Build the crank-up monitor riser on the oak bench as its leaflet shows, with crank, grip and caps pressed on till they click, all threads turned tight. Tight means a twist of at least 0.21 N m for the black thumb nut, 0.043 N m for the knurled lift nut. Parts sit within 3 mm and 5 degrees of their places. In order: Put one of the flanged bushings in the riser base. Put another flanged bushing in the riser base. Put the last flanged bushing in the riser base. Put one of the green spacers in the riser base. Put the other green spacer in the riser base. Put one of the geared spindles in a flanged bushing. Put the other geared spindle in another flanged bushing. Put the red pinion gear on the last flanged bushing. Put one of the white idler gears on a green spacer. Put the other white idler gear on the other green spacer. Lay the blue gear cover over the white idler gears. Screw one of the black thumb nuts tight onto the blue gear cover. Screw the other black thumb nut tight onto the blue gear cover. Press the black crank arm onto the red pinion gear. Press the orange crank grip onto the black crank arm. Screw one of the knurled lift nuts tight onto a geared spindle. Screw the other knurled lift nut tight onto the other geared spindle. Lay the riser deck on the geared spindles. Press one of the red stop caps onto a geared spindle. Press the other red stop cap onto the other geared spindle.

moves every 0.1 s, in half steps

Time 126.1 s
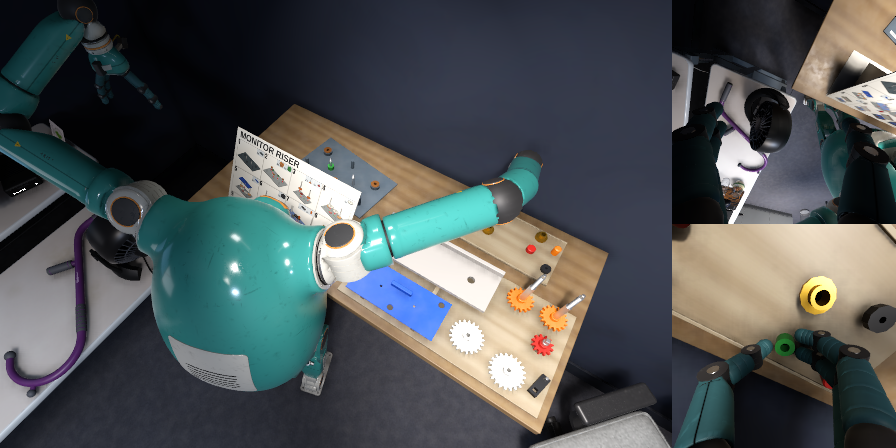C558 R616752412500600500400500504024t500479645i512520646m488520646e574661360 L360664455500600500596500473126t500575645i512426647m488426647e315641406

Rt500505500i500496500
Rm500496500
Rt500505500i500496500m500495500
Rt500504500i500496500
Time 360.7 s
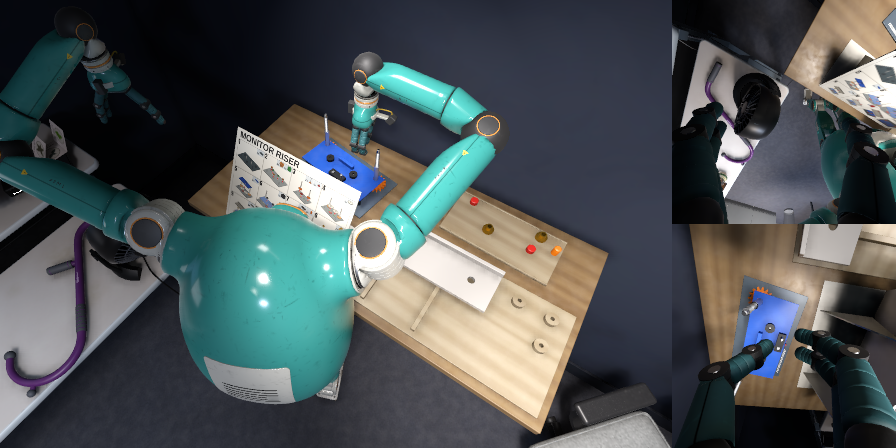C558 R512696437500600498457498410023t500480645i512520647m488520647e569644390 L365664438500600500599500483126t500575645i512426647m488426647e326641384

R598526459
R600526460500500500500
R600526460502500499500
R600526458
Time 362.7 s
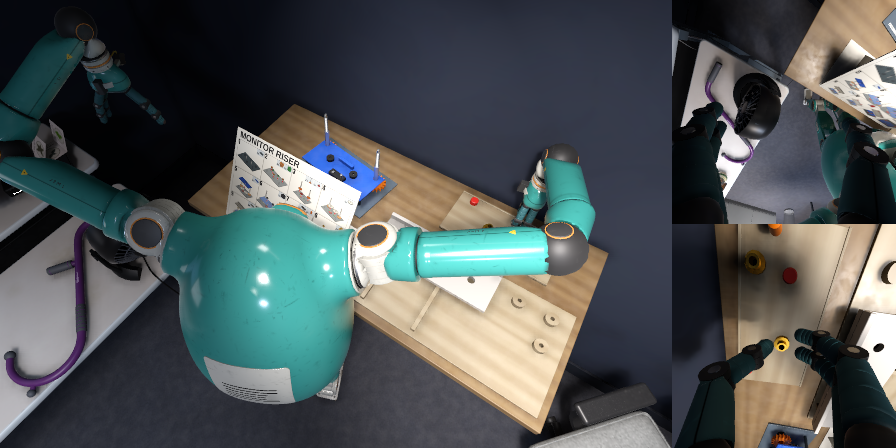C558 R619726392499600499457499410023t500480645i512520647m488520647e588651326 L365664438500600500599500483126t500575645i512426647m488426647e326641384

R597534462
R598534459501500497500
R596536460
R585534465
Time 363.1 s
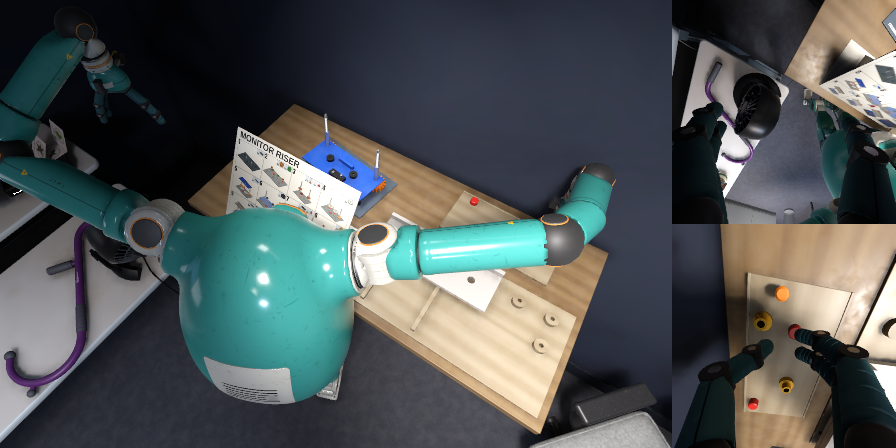C558 R642735382499600500457500410023t500480645i512520647m488520647e590653332 L365664438500600500599500483126t500575645i512426647m488426647e326641384

R569530472
R550526479
R529520487
R515510493
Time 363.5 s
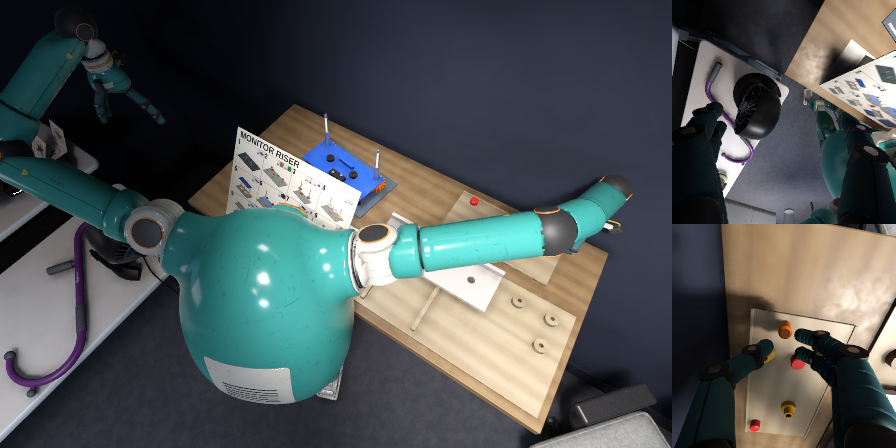C558 R651740378500600500458500409023t500480645i512520647m488520647e591658340 L365664438500600500599500483126t500575645i512426647m488426647e326641384

hold
hold
hold
hold
R497522499
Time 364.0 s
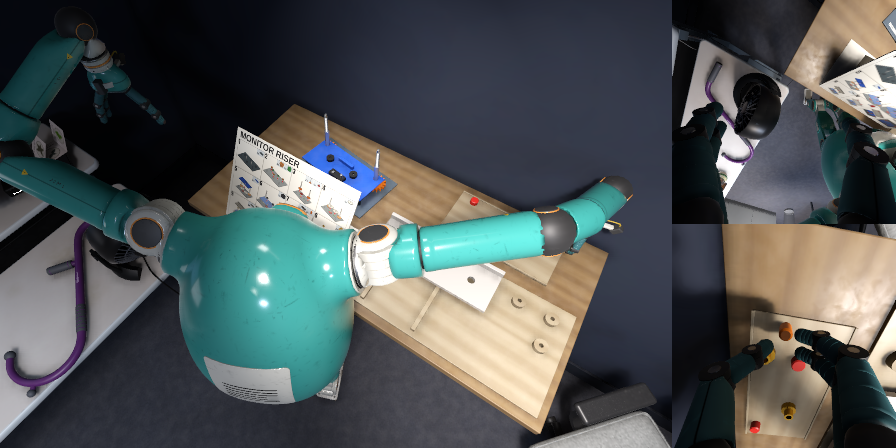C558 R651740379500600500457500410023t500480645i512520647m488520647e591658340 L365664438500600500599500483126t500575645i512426647m488426647e326641384

R497544499
R500546500
R500534500
R499522498
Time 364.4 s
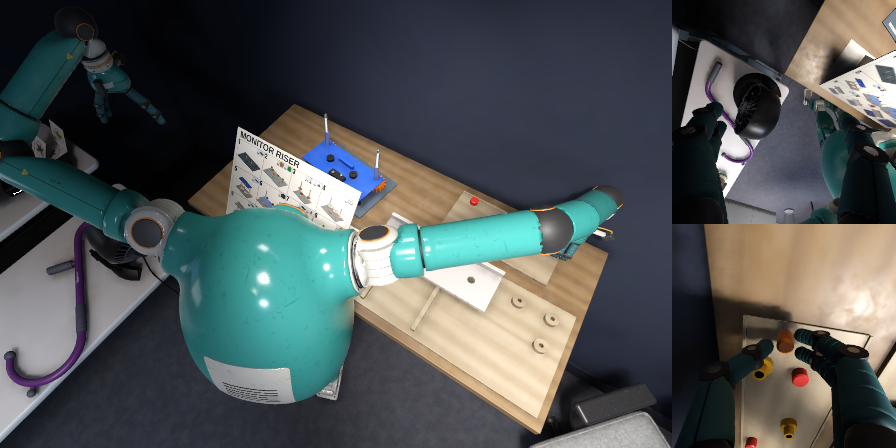C558 R651749378500600500458500409023t500480645i512520647m488520647e592661342 L365664438500600500599500483126t500575645i512426647m488426647e326641385

R499514498
hold
hold
Rt500504500i500496500m500495500
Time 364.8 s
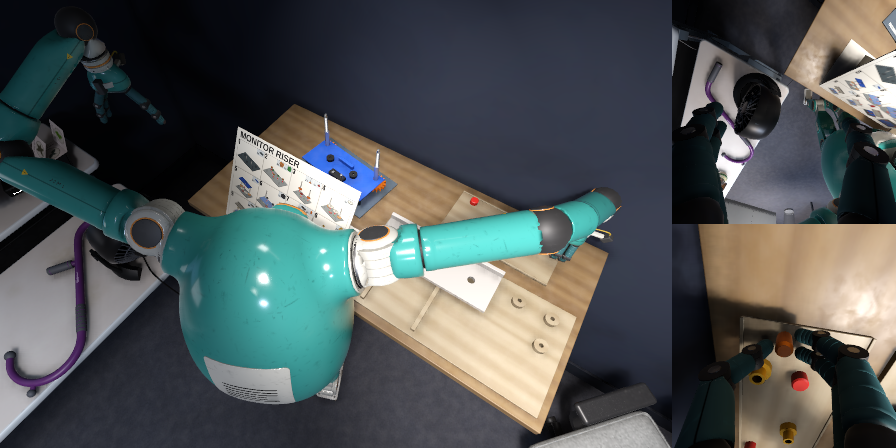C558 R651750378500600500458500409023t500480645i512519647m488519647e592662343 L365664438500600500599500483126t500575645i512426647m488426647e326641384

Rt500505500i500495500
Rt500505500i500495500m500494500
Rt500505500i500495500m500494500
Rt500505500i500495500m500494500
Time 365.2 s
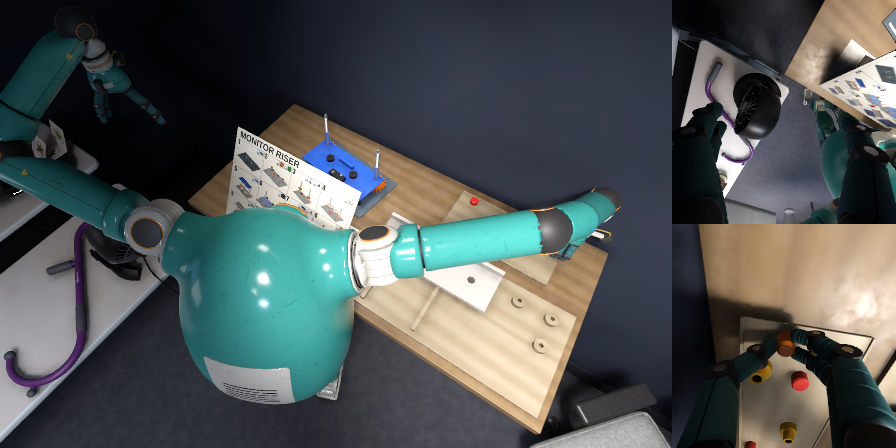C558 R651750378500600500458500409013t500485646i512514647m488514647e592662343 L365664438500600500599500483126t500575645i512426647m488426647e326641384

Rt500501500i500499500m500498500
Rt500510495i500493497m500492496
Rt500520490i500485493m500484492
Rt500526485i500480490m500479489
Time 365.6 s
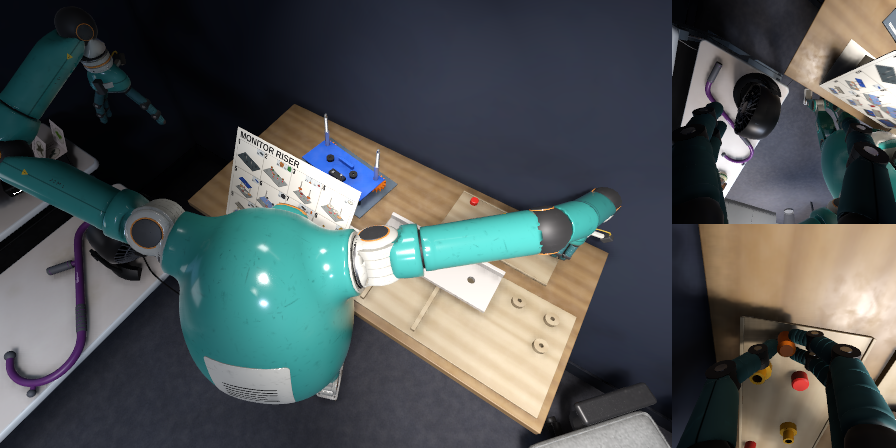C558 R651750378500600500458500409009t500487645i512513646m488512647e592662343 L365664438500600500599500483126t500575645i512426647m488426647e326641385

hold
Rt500524487m500480491
hold
hold
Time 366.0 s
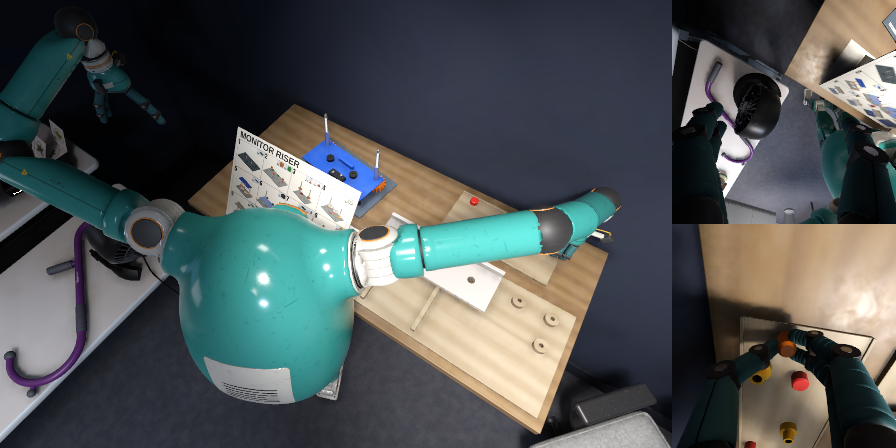C558 R651750378500600500458500409008t500487644i512513646m488512646e592662343 L365664438500600500599500483126t500575645i512426647m488426647e326641384

R500488500
R495474503t500518491i500485493m500484493
R475462512t500516493i500486495m500485494
R453456522500498500500
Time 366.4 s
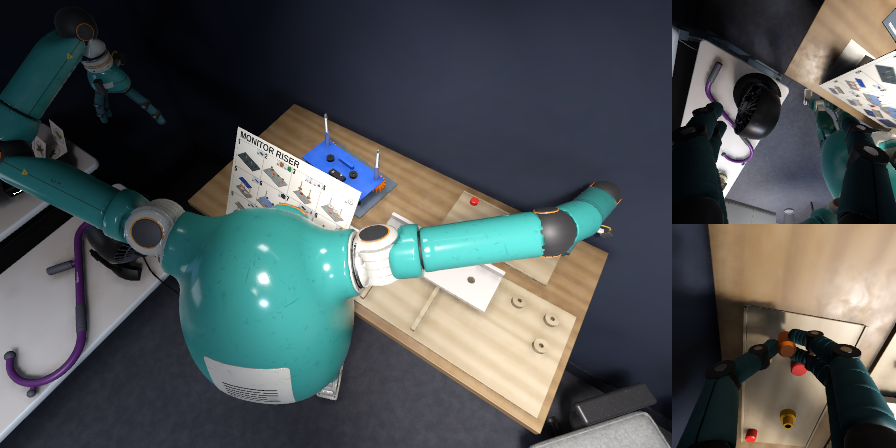C558 R647744380500600500458500409009t500487645i512513646m488512647e592659340 L365664438500600500599500483126t500575645i512426647m488426647e326641385

R430452530
R415450535501498502500
R408452540501498502500
R407454541t500520491i500484493m500483493
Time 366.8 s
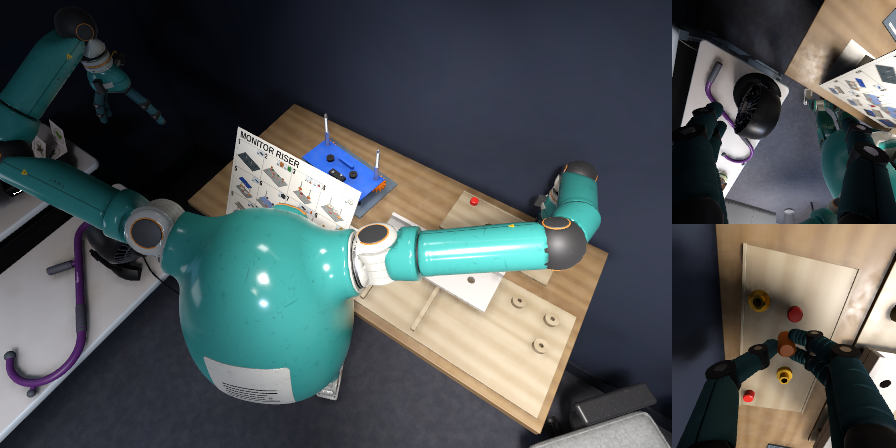C558 R629734388501600500459501409009t500487645i512513647m488512647e589652330 L365664438500600500599500483126t500575645i512426647m488426647e326641385

R406456539499498503500t500522489i500482492m500482492
R406458539499496503500t500524487i500480490m500480490e497498484
R407460541
R407462541501498502500t500522489i500482492m500481492
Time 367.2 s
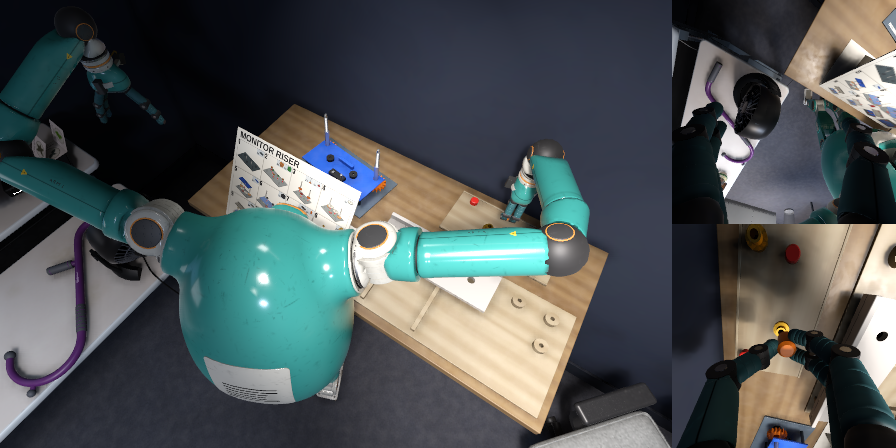C558 R609724397500600500461500408008t500487645i512512646m488512646e588651326 L365664438500600500599500483126t500575645i512426647m488426647e326640384

R406464539499498503500t500518492i500485494m500485494
R405464542499496503500
R402466541t500517492i500486494
R404466540501498502500
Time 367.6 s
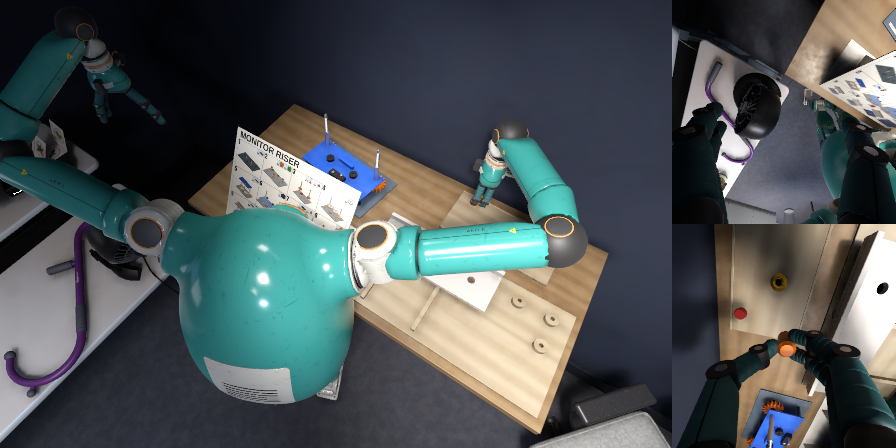C558 R589717405500600500462500407009t500487645i512513646m488512647e589650330 L365664438500600500599500483126t500575645i512426647m488426647e326640384

R404468540501498502500t500518491i500485493m500484493
R402470541498496501500t500517492i500486494m500485494
R401470544
R403472543501498502500
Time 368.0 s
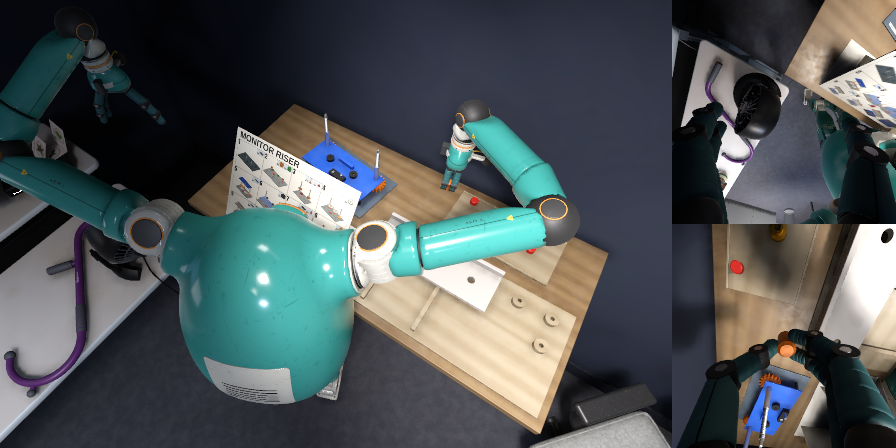C558 R568710415501600500464500407009t500487645i512513646m488512647e589650341 L365664438500600500599500483126t500575645i512426647m488426647e326640384

R402476541501498502500e493496571
R402476541e488492578
R400478542498496501500e481488584
R399482543
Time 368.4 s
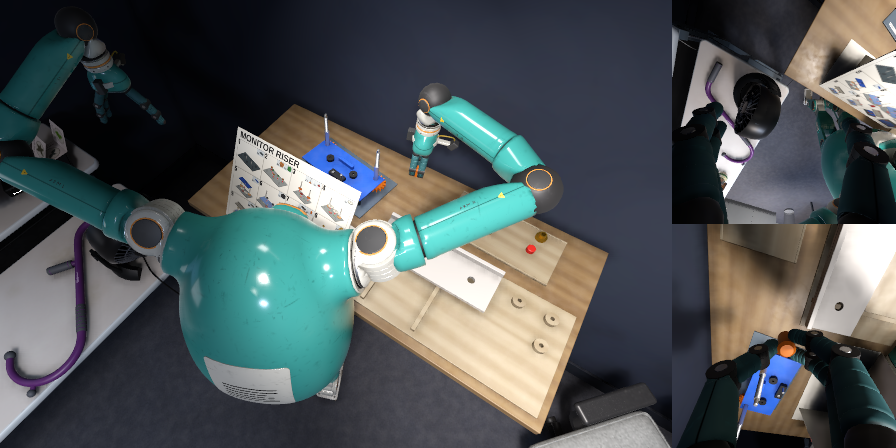C558 R547705424501600500466500406009t500487645i512513646m488512647e587649358 L365664438500600500599500483126t500575645i512426647m488426647e326641384

R399486544501498502500
R400490542501498502500
R400494542
R400500542500496500500
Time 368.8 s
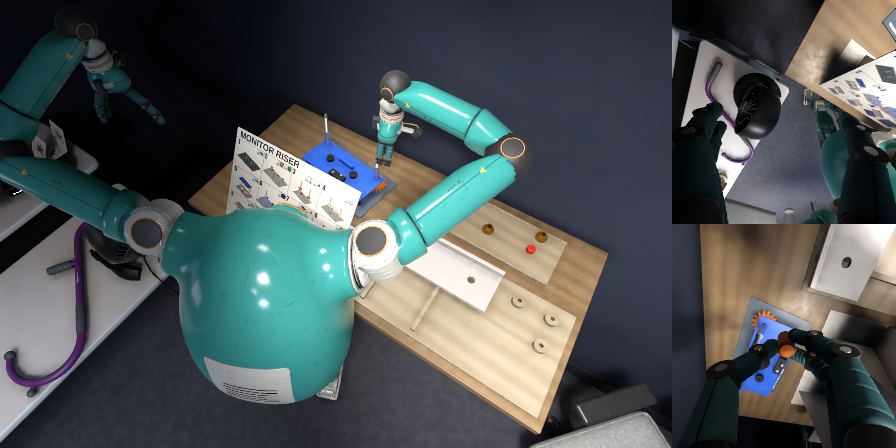C558 R525703433500600500467500405009t500487645i512513646m488512647e579648377 L365664438500600500599500483126t500575645i512426647m488426647e326640384

R399508544e441496587
R401516544501498502500e438498580
R406530539501498502500e437506573
R411544537
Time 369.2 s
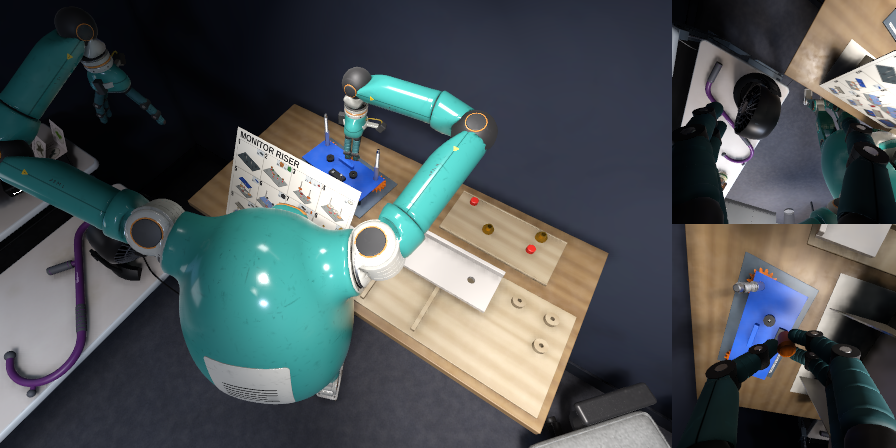C558 R504708442500600500469500405009t500487645i512513646m488512647e566648395 L365664438500600500599500483126t500575645i512426647m488426647e326641385

R427564532501498502500t500518491i500485493m500484493
R445578523
R465574514t500521490i500483492m500482492
R483560506t500523488i500481491m500480491
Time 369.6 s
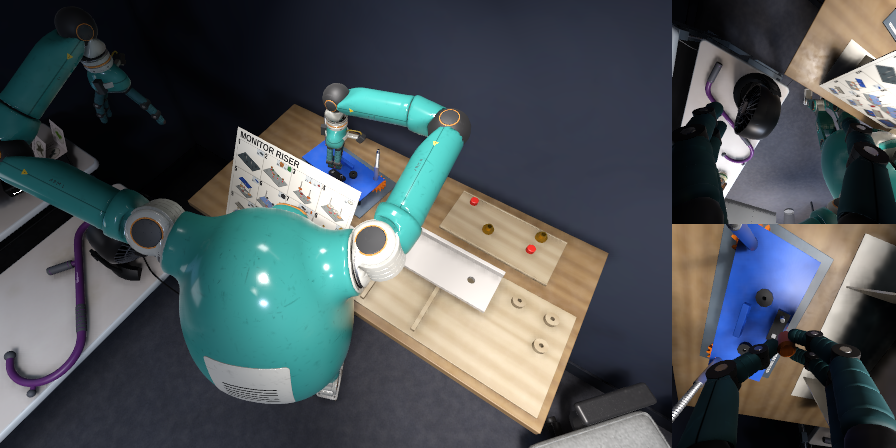C558 R493723447500600500470500405008t500487645i512512646m488512647e556655406 L365664438500600500599500483126t500575645i512426647m488426647e326641385

R495540503t500522489i500482492m500481491
R498524501500498500500t500517493i500486494m500485494
R500510500
Rt500517492
